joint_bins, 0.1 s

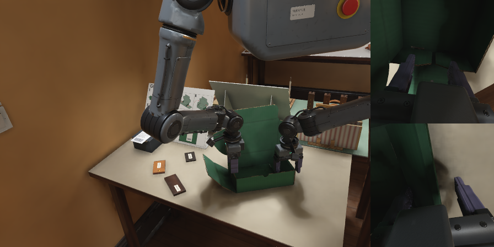R joints -15 17 -44 87 -1 -65 48, 191 -100 818, 0 -1 -100, -1 -100 1, 77. L joints -8 24 -44 94 -29 -69 -19, 227 118 861, 1 1 -100, -100 7 -1, 61. Torso joints 692. Base. Camera -652 327 1565, 88 -4 -48, -10 -99 -11

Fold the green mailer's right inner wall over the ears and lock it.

130 129 123 127 133 127 129 101 128 128 128 128 128 128 128 169 128 128 128 128
